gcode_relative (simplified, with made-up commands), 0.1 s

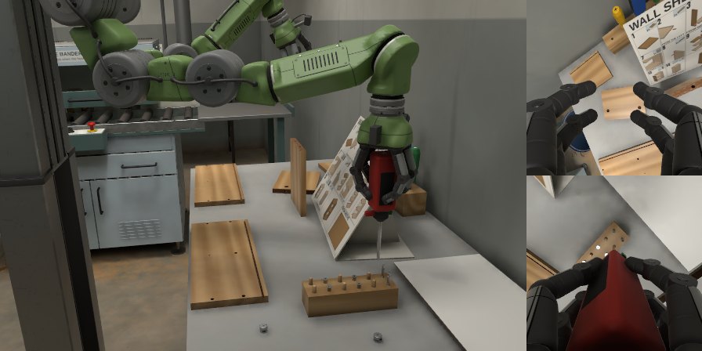R 610 -354 240, -1 0 -100, 72 -70 -1, 21, tips 19 -18 144, 18 19 145, -18 17 145, -18 -17 145. L 598 289 413, 49 9 -87, -45 -83 -34, 40, tips 18 28 147, 18 -28 147, -18 -27 147, -18 28 147. Base. Camera 295 -1155 553, 11 94 -31, 99 -12 -3

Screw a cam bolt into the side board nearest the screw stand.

T1 G91 G1 X1.9 Y2.3 Z-0.9 A0.0 B0.0 C0.0 S5.4
T2 G91 G1 X-0.4 Y0.1 Z0.2
